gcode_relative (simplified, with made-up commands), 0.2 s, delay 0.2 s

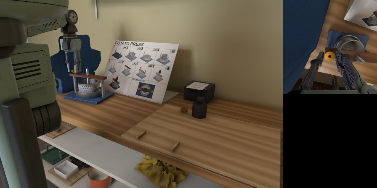R 707 318 141, 0 0 -100, 14 -99 0, 35. Base. Camera -60 -438 356, 85 41 -33, 43 -90 0

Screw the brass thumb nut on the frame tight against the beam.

G91 G1 X0.0 Y0.0 Z0.0 A0.0 B0.0 C0.0 S17.2
